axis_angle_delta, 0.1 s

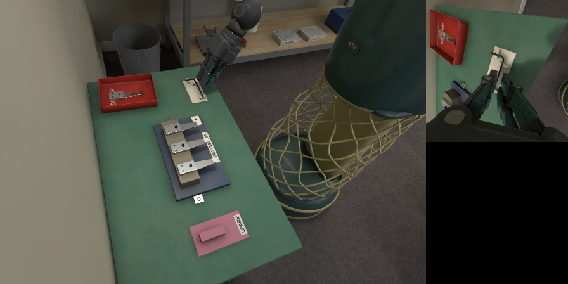R 663 -81 51, 49 11 -86, -87 -5 -50, 12. Camera 891 523 605, -26 -52 -81, -95 30 11

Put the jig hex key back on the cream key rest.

position: -1.2 -0.2 2.9; rotation: 0.21 -0.98 0.00 4.9; gripper: 5.2
